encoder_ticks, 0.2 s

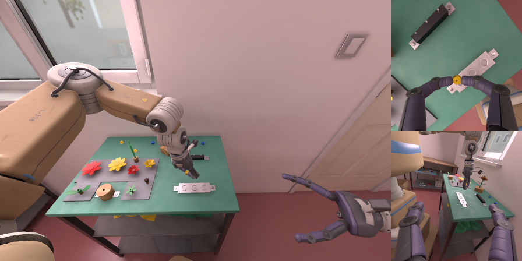R joints 38 49 -25 100 -71 38 115, 357 -154 168, -8 97 -21, 97 12 19, 126, tips 0 -74 146, 0 74 147. L joints 109 26 -112 114 -67 -4 -111, 405 181 65, 20 -6 -98, -30 -95 0, 12, tips 0 15 130, 0 -14 130. Torso joints 407. Base. Camera 112 30 531, 75 29 -60, 36 -93 0
2482,2606,1760,3185,1238,2480,3359,126,0,-74,146,0,74,147,3292,2347,775,3345,1291,2004,781,12,0,15,130,0,-14,130,407,0,0,2048

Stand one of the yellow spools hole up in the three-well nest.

2482,2606,1760,3185,1238,2480,3359,126,0,-74,146,0,74,147,3275,2258,797,3335,1286,1994,832,10,0,14,129,0,-13,130,407,0,0,2048
